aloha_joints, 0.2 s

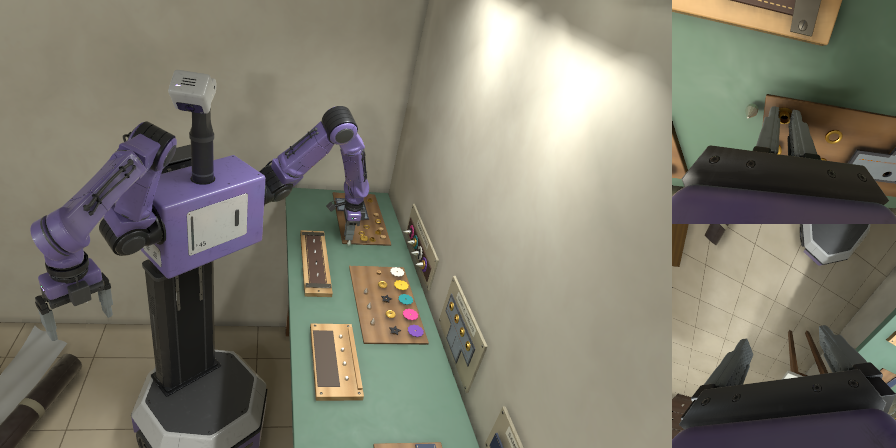R joints 165 -15 -54 101 51 -98 -25, 360 -466 335, 0 0 -100, 0 100 0, 94. L joints 152 20 -68 130 53 -33 -49, 166 545 24, 0 0 -100, -79 61 0, 17. Torso joints 736. Base. Camera 1165 -666 1099, -55 63 -55, 69 72 12
[2.647, 0.350, -1.193, 2.274, 0.926, -0.569, -0.858, 0.18, 2.878, -0.258, -0.941, 1.769, 0.894, -1.719, -0.443, 1.00, 0.736, 0.000, 0.000, 0.000]

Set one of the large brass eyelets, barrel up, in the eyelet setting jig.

[2.646, 0.350, -1.193, 2.273, 0.926, -0.569, -0.857, 0.00, 2.878, -0.258, -0.941, 1.769, 0.894, -1.719, -0.444, 1.00, 0.736, 0.000, 0.000, 0.000]
